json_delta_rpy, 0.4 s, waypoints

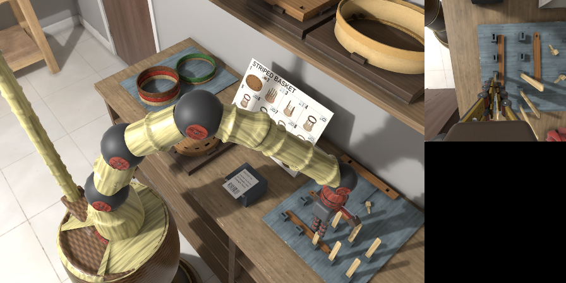R 449 -493 144, 0 0 -100, 99 -11 0, 4. Base. Camera -149 -652 1223, 44 47 -77, 70 -71 -3

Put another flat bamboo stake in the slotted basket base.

{"arm": {"position": {"x": -0.7, "y": 6.8, "z": 54.3}, "grip": 0.00}}
